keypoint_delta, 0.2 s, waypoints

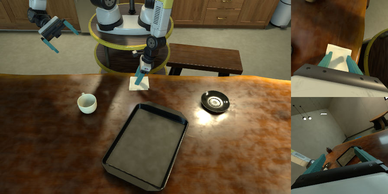R -351 557 830, 69 7 -72, -68 38 -62, 110. L -35 840 886, -37 93 -1, -2 0 100, 55. Camera 874, 1 75 67, 100 -1 0

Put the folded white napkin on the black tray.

R500500500500500500500500500 L501500501
